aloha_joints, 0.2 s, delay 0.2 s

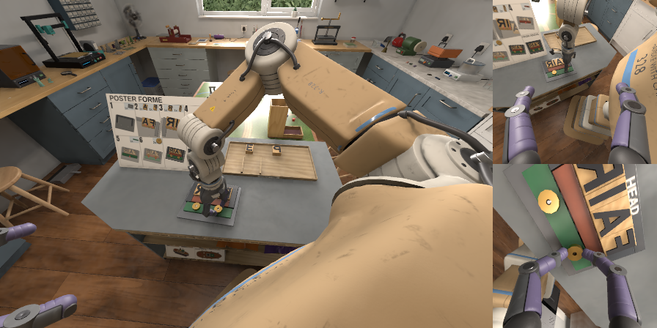R joints 106 15 -125 110 -56 4 -100, 344 -164 36, 0 0 -100, 21 -98 0, 20, tips 0 -19 146, 0 18 146. L joints 96 51 -44 144 -64 23 -135, 262 88 346, 13 -77 -63, -95 -28 16, 126, tips 0 75 146, 0 -74 147. Torso joints 517. Base. Head -42 47. Camera 79 -52 546, 51 -46 -73, -67 -74 0
[1.670, 0.897, -0.768, 2.518, -1.125, 0.404, -2.347, 1.00, 0.000, 0.075, 0.146, 0.000, -0.074, 0.147, 1.858, 0.256, -2.179, 1.924, -0.981, 0.064, -1.747, 0.16, 0.000, -0.019, 0.146, 0.000, 0.018, 0.146, 0.517, 0.000, 0.000, 0.000, -0.733, 0.816]

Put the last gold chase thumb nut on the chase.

[1.672, 0.896, -0.767, 2.517, -1.125, 0.405, -2.346, 1.00, 0.000, 0.075, 0.146, 0.000, -0.074, 0.147, 1.801, 0.291, -2.087, 1.915, -1.078, 0.042, -0.902, 0.04, 0.000, -0.010, 0.142, 0.000, 0.005, 0.141, 0.516, 0.000, 0.000, 0.000, -0.733, 0.816]
